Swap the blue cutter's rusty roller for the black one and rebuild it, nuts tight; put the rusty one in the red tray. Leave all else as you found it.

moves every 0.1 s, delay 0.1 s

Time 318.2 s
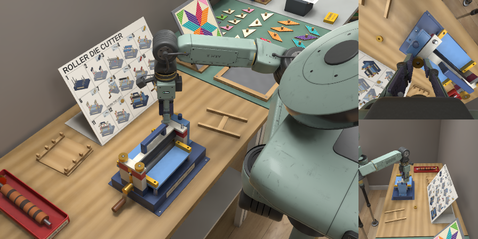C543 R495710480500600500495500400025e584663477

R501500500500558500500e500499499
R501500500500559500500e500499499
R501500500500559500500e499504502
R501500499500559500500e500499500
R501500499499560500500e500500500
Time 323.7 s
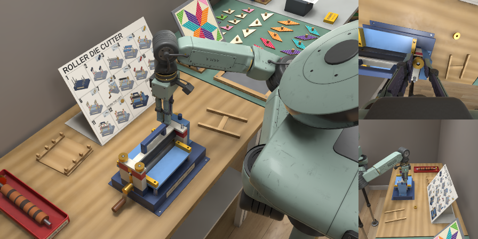C543 R495710480500600500550500587025e582673482

R500500500500560500500
R500500500500559500500e504482491
R500500500500558500500e502490495
R500500500500559500500e501498499
R500500500500560500500e500502501
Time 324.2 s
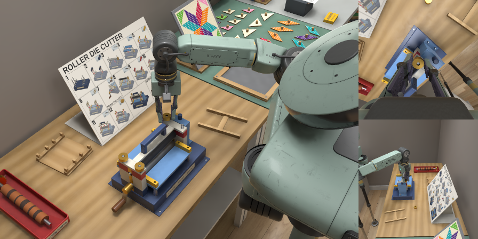C543 R495710480500600500600500495025e584663477

R500500500500559500500e501502501
R500500500500559500500e501501500
R500500500500559500500e501497498
R500500500500558500500e501499499
R500500500501560500500e500502501
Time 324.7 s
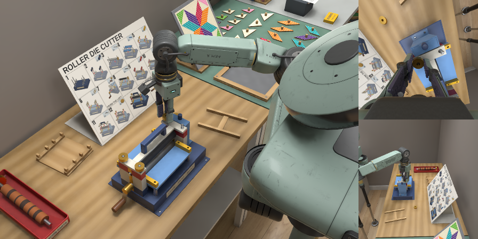C543 R495710480500600500539500408025e584663477

R500500500501559500500e500500500
R500500500500559500500e500500500
R500501500500559500500e500500500
R500501500500559500500e500500500
R500501500500559500500e500501501
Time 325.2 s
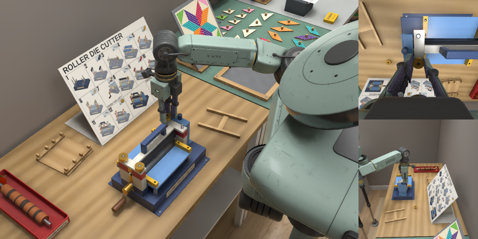C543 R495710480500600500433500425025e584663477

R500501500500559500500e500497499
R500501500500558500500e500500500
R500501500500559500500e499503501
R500501500500559500500e499500500
R500501500500558500500e499501501
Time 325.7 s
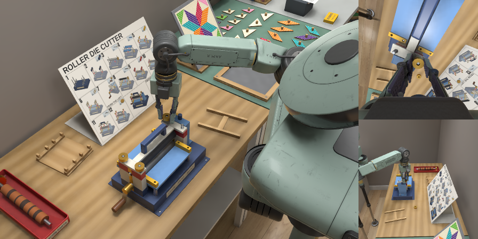C543 R495710480500600500401500517025e584663477

R500501500500556500500e500498499
R500500500500534500500
hold
R500500500500502500500
hold
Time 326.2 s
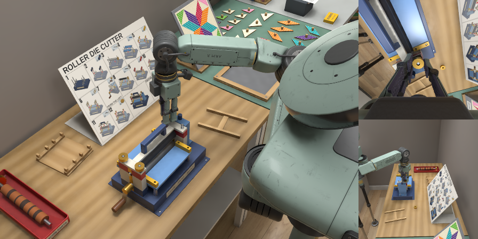C543 R495710480500600500449500586025e585662476

hold
R500500500500500500510
R500500500500500500507
hold
hold
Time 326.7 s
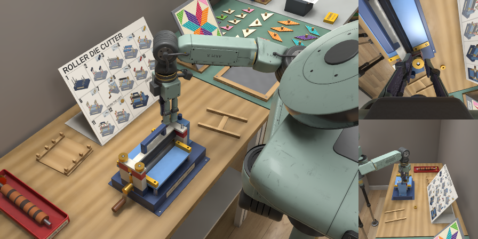C543 R495710480500600500449500586033e585662476

R500500500500495500500
R500500500500475500500
R500500500500453500500
R500501500500443500500e495527513
R500501500500442500500e495521510
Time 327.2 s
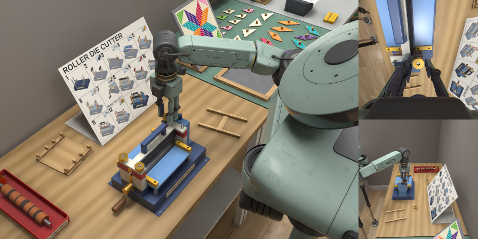C543 R495710480500600500415500553033e584666479

R500501500500440500500e497508504
R500500500501442500500e500498499
R500500500501441500500e500501500
R500500500500441500500e500498499
R500500500500441500500
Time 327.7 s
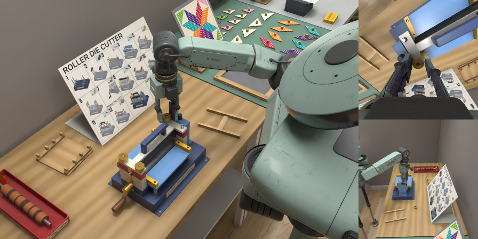C543 R495710480500600500416500446033e583671481

R500499500500441500500e500500500
R500500500500441499500e499499500
R501500500500442499500e499499500
R500500500500442500500e501498499
R500500500500440500500e501500500
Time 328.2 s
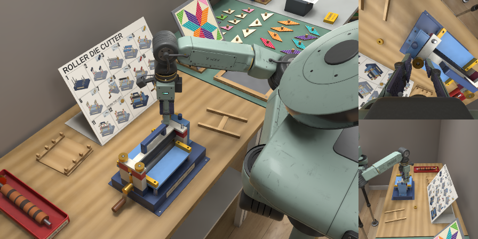C543 R495710480500600500512500401033e583672481

R500500500500441500500e501498499
R500500500500441500500e500501500
R500500500500441500500e500498499
R500500500500441500500e498504502
R500500500500441500500e499501501
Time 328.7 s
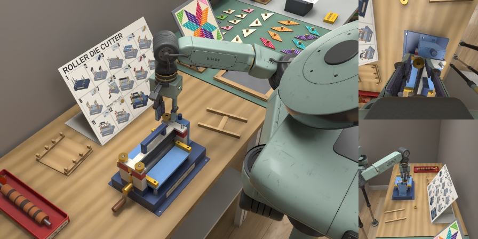C543 R495710480500600500595500468033e583671481

R500501500500441499500e499499500
R500500500500440499500e500497499
R500500500500442500500e500498499
R500500500500441500500e500502501
R500500500500444500500
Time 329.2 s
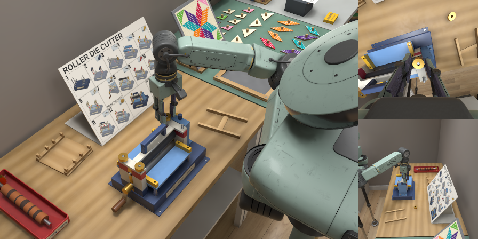C543 R495710480500600500570500571033e583671481

R500500500500466500500
R500500500500488500500
hold
hold
R500500500500500500489
hold
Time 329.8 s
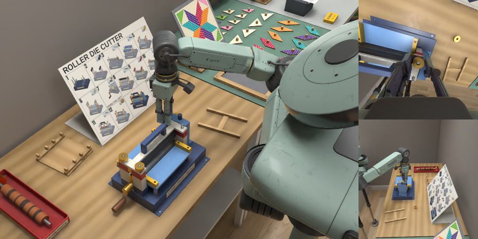C543 R495710480500600500536500593033e582675483

R500500500
hold
hold
hold
R499500500500504500500
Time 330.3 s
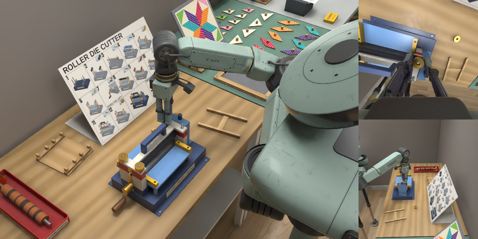C543 R495710480500600500535500594026e582675483

R499500500500525500500e503488495
R499500500500547500500
R500500500500558500500
R500500500500559500500e506475488
R500500500500559500500e503480490
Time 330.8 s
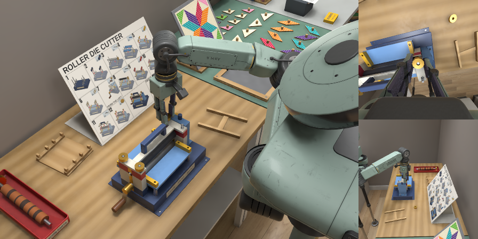C543 R495710480500600500575500567026e583668480

R500500500500558500500e502491495
R500500500500559500500e500501501
R500500500500559500500e501500500
R500500500500560500500e500499499
R500500500500559500500e499504502
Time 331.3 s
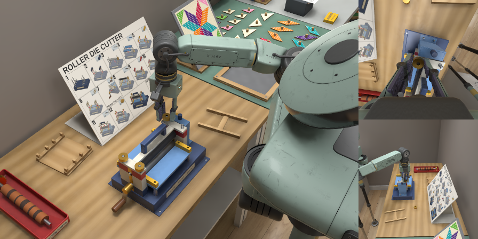C543 R495710480500600500588500452026e585663477

R500500500500558500500e500500500
R500500500500560500500e500499500
R500500500500560500500e500500500
R500500500500559500500e500499499
R500500500500558500500e499502501
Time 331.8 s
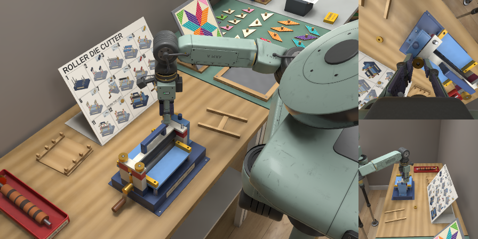C543 R495710480500600500494500400026e585663477

R500500500500559500500e500500500
R500500500500560500500e500498499
R500500500500559500500e499503502
R500500500500558500500e499500500
R500500500500558500500e499499500
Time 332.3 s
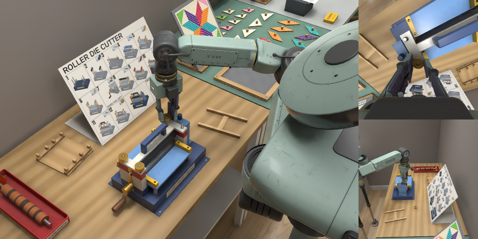C543 R495710480500600500408500462026e585664477

R500500500500560500500e500499500
R500500500500560500500e500497499
R500501500500558500500e499500500
R500501500500555500500e500497498
R500500500500534500500
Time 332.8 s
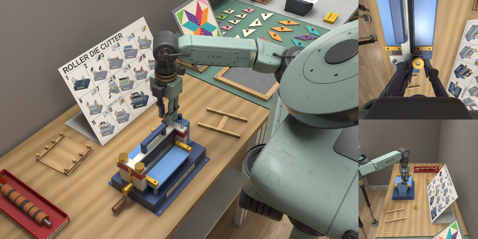C543 R495710480500600500426500567026e585663477

hold
hold
hold
R500500500500500500510
R500500500500500500507
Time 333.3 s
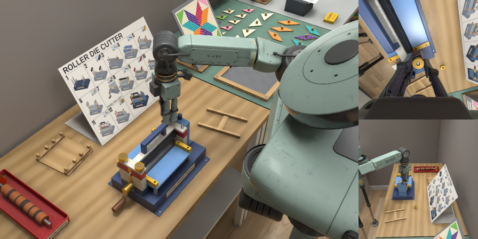C543 R495710480500600500449500586026e585661476

hold
hold
R500500500500487500500
R500500500500463500500e497519510
R500501500500446500500
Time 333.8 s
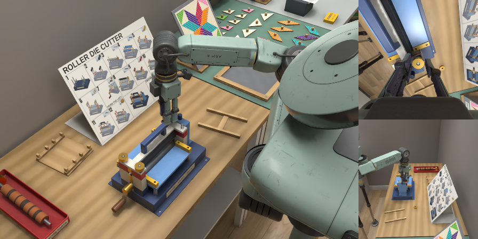C543 R495710480500600500442500582033e585662477

R500501500500441500500
R500500500500442500500e496514506
R500500500500440500500e497507503
R500500500500441500500e500497499
R500500500500441500500e500500500
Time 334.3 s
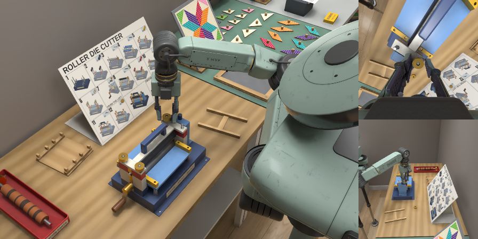C543 R495711480500600500401500488033e583672481

R500500500501441500500e500499500
R500500500500441500500e500499500
R501500500500442500500e500500500
R500500500500441500500e501498499
R500500500500441500500e499501500
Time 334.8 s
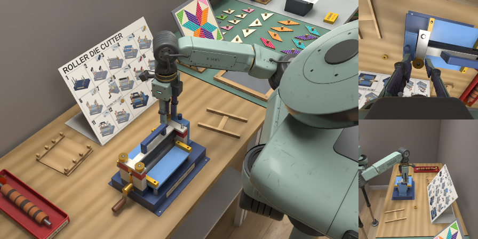C543 R495711480500600500468500405033e583672481

R500500500500440500500e499501500
R500500500500441500500e499503501
R500500500500441500500e500499500
R500500500500442500500e500500500
R500500500500441500500e499499500
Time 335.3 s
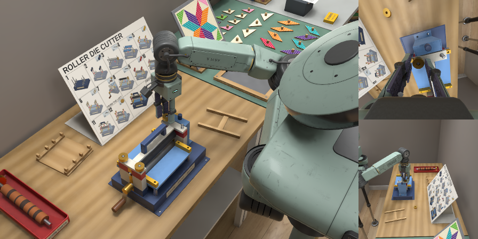C543 R495711480500600500571500430033e583672481

R500500500500441500500e500497499
R500500500500442500500e500500500
R500500500500441500500e500498499
R500500500500441500500e499502501
R500500500500442500500e500499500
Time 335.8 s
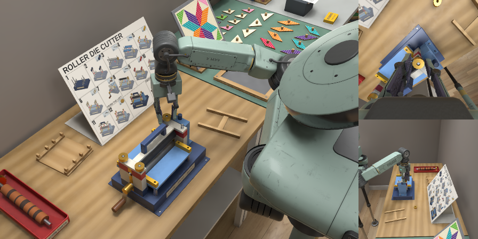C543 R495711480500600500594500535033e583671481

R500500500500442500500e499504502
R500500500500454500500
R500501500500478500500
R500500500
hold
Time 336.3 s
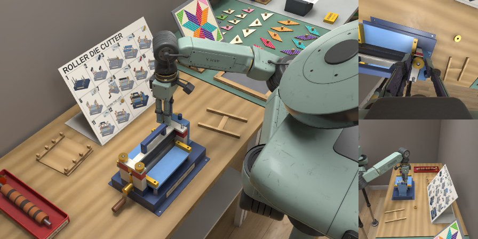C543 R495711480500600499536500593033e582674482

hold
R500500500500500500489
hold
hold
hold
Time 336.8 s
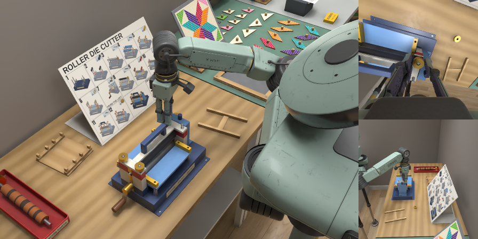C543 R495710480500600500536500593027e582674482

hold
hold
R500500500500513500500
R500500500500537500500
R500500499500554500500e504477490
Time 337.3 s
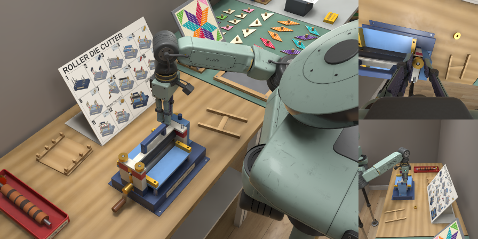C543 R495710481500600500549500587026e582674482

R500501499500559500500
R500501499500559500500
R500501500500560500500e501488494
R499501500500558500500e499502501
R499501500500559500500e500500500
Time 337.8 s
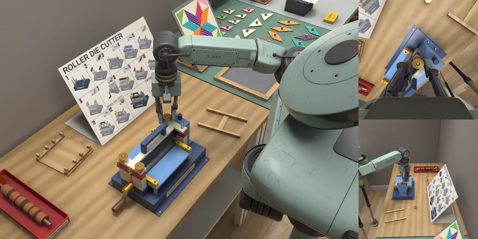C543 R495711480500600500600500495026e585663477

R499501500500560500500e500500500
R499501500500559500500e500500500
R499501500500558500500e500500500
R499501500500559500500e500504502
R500501500500559500500e501500500
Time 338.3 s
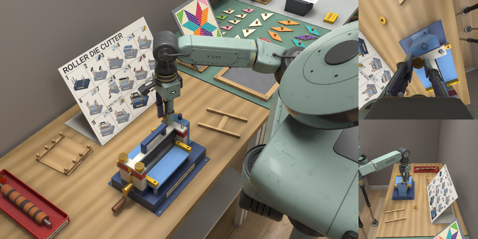C543 R495711480500600500538500407026e584663477

R500501500500558500500e501499500
R500501500500559500500e500501501
R500501500500558500500e500500500
R500501500500559500500e500503501
R500501500500559500500e500501500
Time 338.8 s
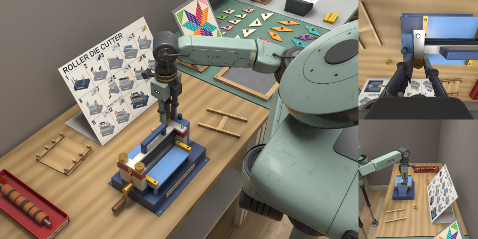C543 R495711480500600500433500426026e584663477

R500501500500558500500e500499499
R500501500500558500500e500500500
R500501500500559500500e500501501
R500501500500560500500e500502501
R500501500500559500500e500502501
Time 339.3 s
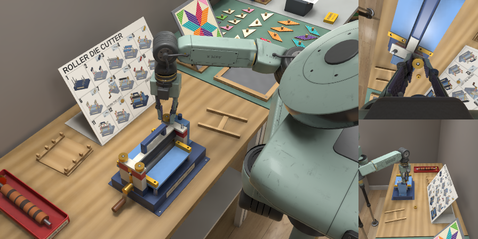C543 R495711480500600500401500516026e584663477

R500501500500560500500e500498499
R500501500500547500500
R500501500500522500500
R500501499500505500500
hold
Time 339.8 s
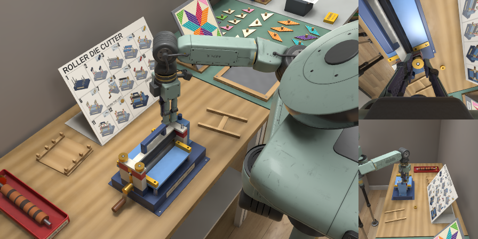C543 R495711481500600500449500586026e585661476

hold
R500500500500500500500
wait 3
R500500500500500500510
R500500500500500500507
hold
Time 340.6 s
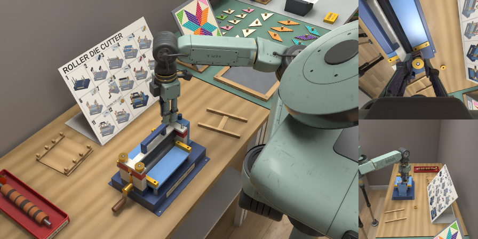C543 R495711480500600500449500586030e585661476

hold
R500500500500490500500
R500500500500467500500
R500501499500449500500
R500501499500442500500
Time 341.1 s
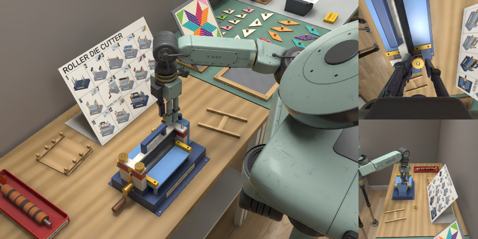C543 R495711480500600500424500565033e584663477

R500500500500443500500
R500500500500442500500e497511505
R500500501500442500500e499502501
R500500500500442500500e500500500
R500500500500442500500e500498499
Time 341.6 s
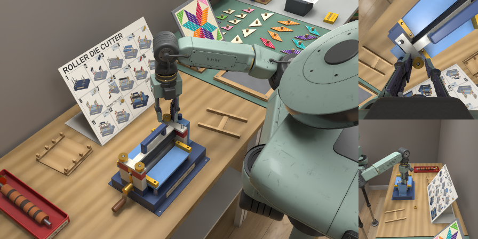C543 R495711480500600500408500462033e583671481

R500500500500441500500e500500500
R500500500500441500500e500500500
R500500500500442500500e499502501
R500500500500442500500e500499500
R500500500500441500500e500500500
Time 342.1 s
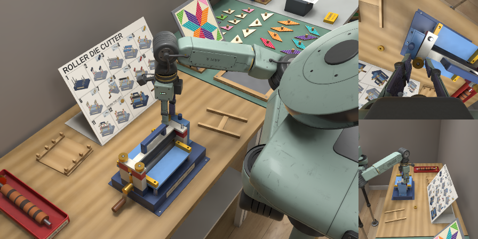C543 R495711480500600500493500400033e583672481

R500500500500441500500e501499499
R500500500500441500500e500503501
R500500500500441500500e500501501
R500500500500441500500e500499500
R500500500500451500500e501496498
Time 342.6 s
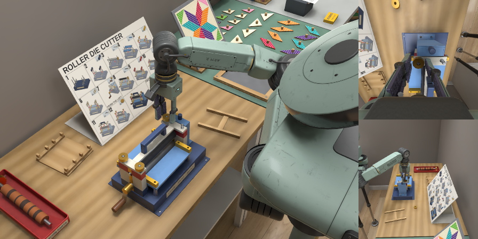C543 R495711480500600500587500451033e583672481

R500500500500473500500
hold
R500500500
hold
R500500500500500500479
hold
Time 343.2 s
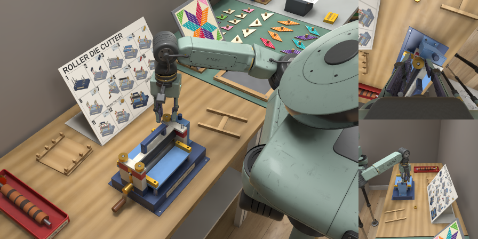C543 R495711480500600500599500483033e583671481

hold
hold
hold
hold
hold
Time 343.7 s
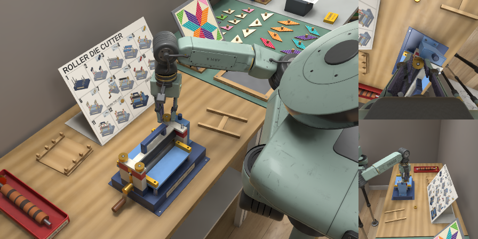C543 R495711480500600500599500483026e583671481

hold
R500500500500510500500
R500500500500532500500
R499500500500551500500
R499500500500557500500
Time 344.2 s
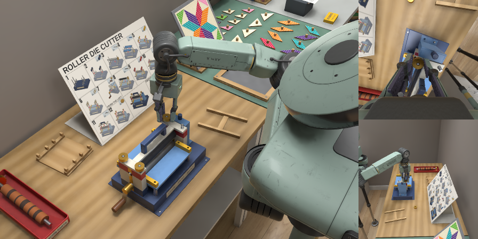C543 R495711480500600500592500462025e584669480

R499500500500559500500e502487494
R500500500500559500500e500500500
R499500500500559500500e500500500
R499500500500559500500e500501500
R499500500501558500500e501498499
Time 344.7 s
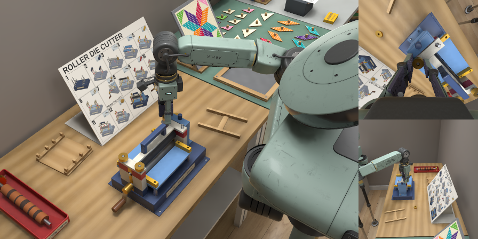C543 R495711480500600500507500400025e585663477

R500500500501558500500e500498499
R500500500500559500500e499503502
R500500500500559500500e499500500
R500500500500559500500e499499500
R500500500500559500500e499500500
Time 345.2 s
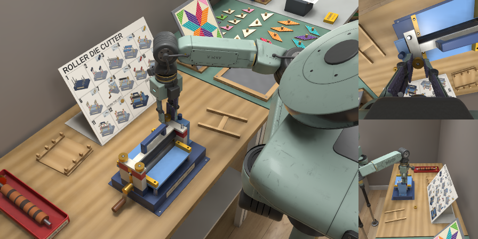C543 R495711480500600500414500449025e585663477

R500500500500559500500e500498499
R500500500500559500500e500500500
R500500500500556500500e500498499
R500500500500547500500e500503502
R500500500500538500500e500503502
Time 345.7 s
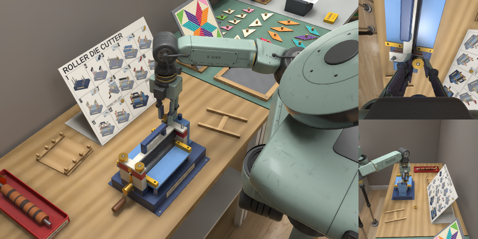C543 R495711480500600500415500553025e584663477

R501500500500529500500
R501500500500520500500
R501500500500510500500
hold
hold
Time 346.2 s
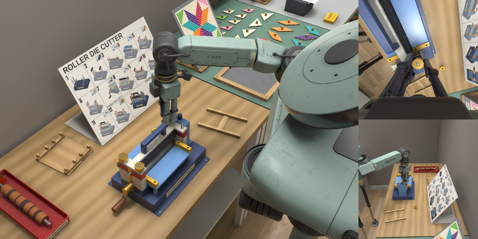C543 R495711481500600500448500585025e585662477

R501500499500501499510
R501500499500501499508
R500500500
hold
R500497500
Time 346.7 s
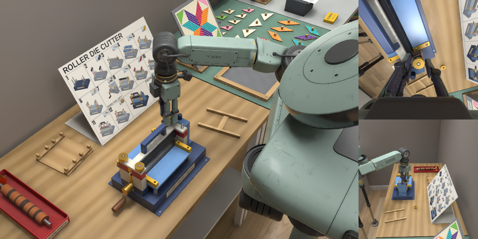C543 R495711480500600500449500586033e584661476

R500489500
R501482504500493500500
R502482512500478500500
R503489521500463500500
R505503530500455500500
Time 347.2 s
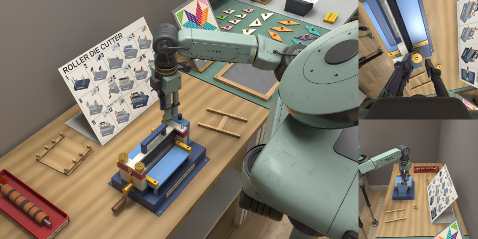C543 R496705483500600500436500577033e584661476

R506514535500451500500
R506520534500450500500e501520507
R505522532500449500500e501513504
R505523531501449500500e502508502
R505525531501449500500e501513504
